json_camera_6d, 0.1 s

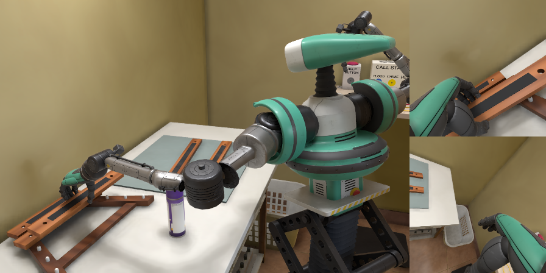R 548 -294 1588, 3 93 36, -49 -30 82, 96, tips 15 -12 123, 21 106 124, 4 106 125, -13 107 122, -28 104 102. L -396 192 1211, -10 84 53, 89 31 -33, 44, tips 15 -16 124, 21 -74 125, 4 -75 126, -13 -75 122, -27 -71 109. Base. Camera 698, -3 -93 -36
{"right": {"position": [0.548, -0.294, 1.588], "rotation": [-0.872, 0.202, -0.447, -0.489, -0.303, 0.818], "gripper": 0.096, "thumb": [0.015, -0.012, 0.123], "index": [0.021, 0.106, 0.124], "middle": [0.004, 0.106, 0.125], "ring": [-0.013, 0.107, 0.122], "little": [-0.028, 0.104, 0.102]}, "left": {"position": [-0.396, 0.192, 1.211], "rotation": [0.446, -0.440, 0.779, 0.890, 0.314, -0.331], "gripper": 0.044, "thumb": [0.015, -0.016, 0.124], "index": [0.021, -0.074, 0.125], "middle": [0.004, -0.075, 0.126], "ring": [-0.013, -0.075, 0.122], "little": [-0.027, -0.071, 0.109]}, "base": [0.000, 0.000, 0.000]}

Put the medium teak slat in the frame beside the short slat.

{"right": {"position": [0.548, -0.294, 1.588], "rotation": [-0.872, 0.202, -0.447, -0.489, -0.303, 0.818], "gripper": 0.096, "thumb": [0.015, -0.012, 0.123], "index": [0.021, 0.106, 0.124], "middle": [0.004, 0.106, 0.125], "ring": [-0.013, 0.107, 0.122], "little": [-0.028, 0.104, 0.102]}, "left": {"position": [-0.406, 0.220, 1.185], "rotation": [0.448, -0.434, 0.781, 0.887, 0.327, -0.327], "gripper": 0.029, "thumb": [0.015, -0.034, 0.121], "index": [0.021, -0.065, 0.124], "middle": [0.004, -0.069, 0.124], "ring": [-0.012, -0.072, 0.121], "little": [-0.027, -0.071, 0.109]}, "base": [0.000, 0.000, 0.000]}
